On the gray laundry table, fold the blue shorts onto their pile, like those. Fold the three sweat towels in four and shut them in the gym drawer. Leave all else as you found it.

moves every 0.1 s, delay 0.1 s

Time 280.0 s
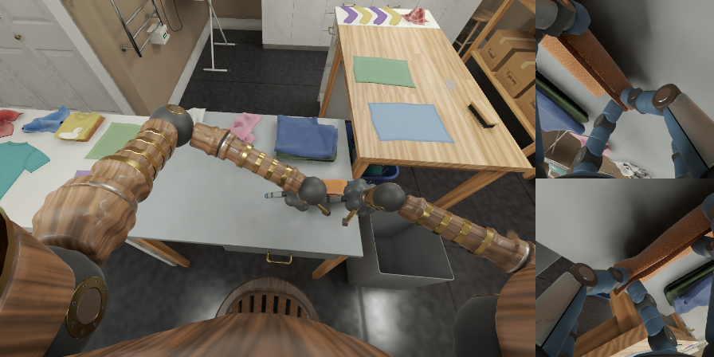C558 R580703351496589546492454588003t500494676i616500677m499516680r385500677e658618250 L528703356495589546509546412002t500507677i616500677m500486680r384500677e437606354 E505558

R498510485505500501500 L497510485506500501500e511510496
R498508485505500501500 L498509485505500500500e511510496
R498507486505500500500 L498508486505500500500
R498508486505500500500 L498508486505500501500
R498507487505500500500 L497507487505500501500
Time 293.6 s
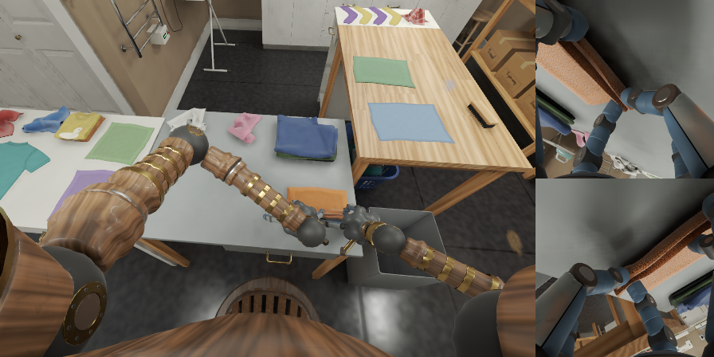C558 R578712333495584555492445583003t500494676i616500677m499517680r385500677e656622228 L526712338495584554508554416002t500507677i616500677m500486680r384500677e445618349 E505558

R499499499
hold
Rt500526480r499500500 Lt500473479m500545462
Rt500515488i508500496m501466474r492500496 Lt500484487i508500496m500533474r492500496
Rt500493498i517500491m501492491r483500491 L499498499t500506497i517500491m500506491r483500491
Rt500478502i522500487m501512498r477500486 Lt500521502i523500487m499486499r478500487
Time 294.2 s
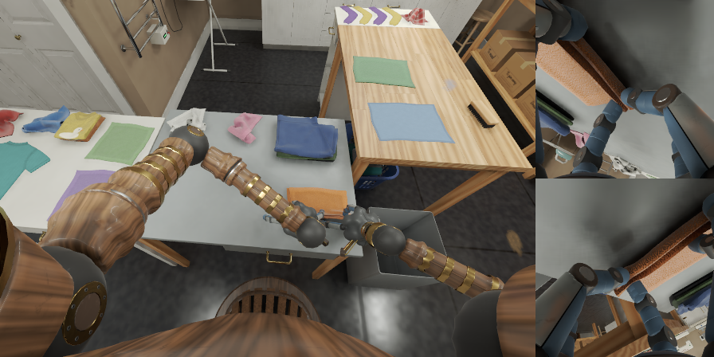C558 R578712333495584555492445583003t500493676i620500675m499516680r380500675e656622227 L526712338495584554508554416002t500508676i620500675m501486679r380500675e445618349 E505558

Rt500475504i522500485m501516500 Lt500523503i522500485m499482500r481500488
Rt500479503i515500488m500519503r487500490 Lt500520504i514500489m499480504r487500490
Rt500493501i508500493m500508502r491500493 Lt500507501i508500493m500491502r491500492
R499499499 Lt500501501m500498501r495500496
Li504500496r495500496
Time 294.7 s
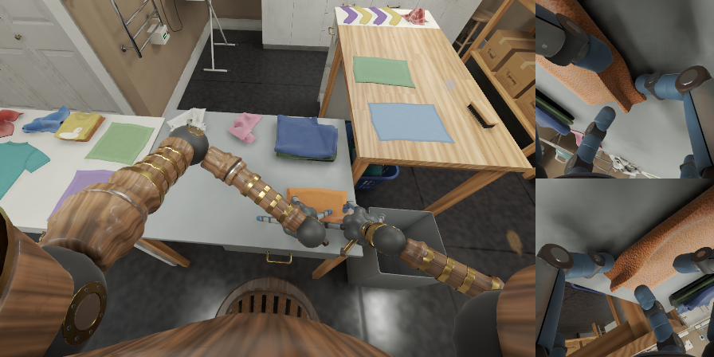C558 R578711333495584555492445583043t500469678i643500661m500532679r355500658e656622227 L526711338495584554508554416043t500531678i643500660m500468679r358500661e445618349 E505558

Rt500499501i503500497m500499500
Rt500499502
R499499500
R499498500i503500497 L499499500
R499498500 L499498500
R499498499i503500497 L499497500
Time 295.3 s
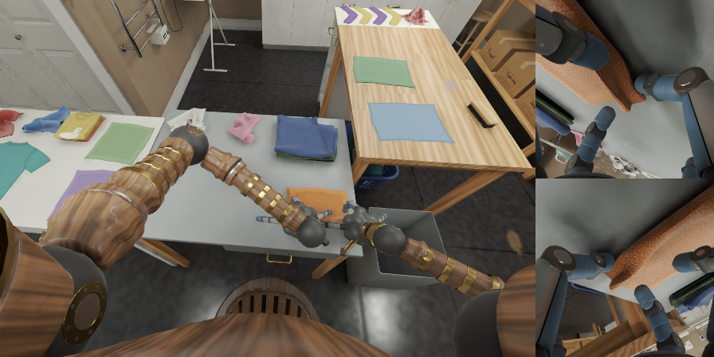C558 R578711333495584555492445583042t500469679i641500662m500531679r354500657e656622228 L526711338495584554508554416042t500531679i643500660m500469679r356500659e445618349 E505558

R499497499i503500497 L499497499
R499496499t500500499i503500497 L499496498
R499495498i503500497 L499493496
R499494496i503500497 L498489494
R499492495 L497485494
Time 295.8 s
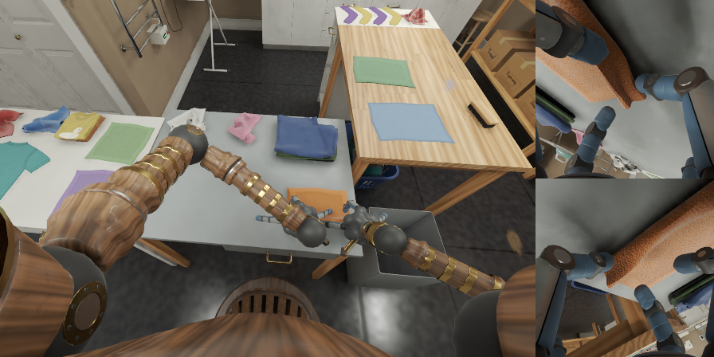C558 R578710332495584555492445583043t500469679i638500664m500531679r354500657e656621227 L526709337495584554508554416043t500531679i643500660m500469679r356500659e445617349 E505558

R499492495i505500496 L496483496500499499500e499492504
R499491496499499500500i506500495 L496482500499497499500e496492504
R498490497497498499500 L496481505499496499500e492494503
R499489499496498499500i505500496 L494481509498494498500e487495503
R499489500496498499500i505500496 L494482513497493497500e485494503
